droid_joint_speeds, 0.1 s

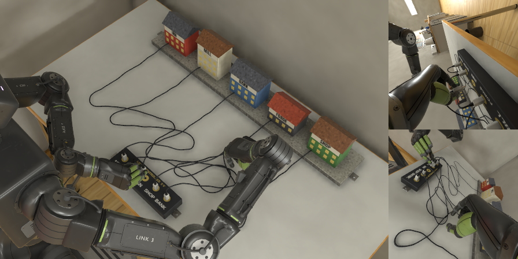R joints 56 48 -33 71 94 -100 -75, 506 -333 138, 2 -1 -100, 0 100 -1, 11, tips 14 28 124, 15 65 126, 6 43 74, -10 40 66, -22 39 59. L joints 52 10 -103 127 -19 -79 4, 322 -124 92, 90 -5 -44, 6 100 1, 2, tips 16 -34 125, 16 -58 126, 7 -45 64, -10 -43 56, -22 -41 51. Torso joints 346. Base. Camera -48 -746 1337, 39 41 -83, 72 -70 -1

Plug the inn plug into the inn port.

[0.00, 0.00, 0.00, 0.00, 0.00, 0.00, 0.00, 0.89, 0.000, 0.000, 0.000, 0.000, 0.000, 0.000, 0.000, 0.000, 0.000, 0.000, 0.000, 0.000, 0.000, 0.000, 0.000, -0.02, 0.01, -0.02, 0.01, -0.04, 0.00, 0.01, 1.00, 0.000, 0.000, 0.000, 0.000, 0.000, 0.000, 0.000, 0.000, 0.000, 0.000, 0.000, 0.000, 0.000, 0.000, 0.000, 0.000, 0.000, 0.000, 0.00]
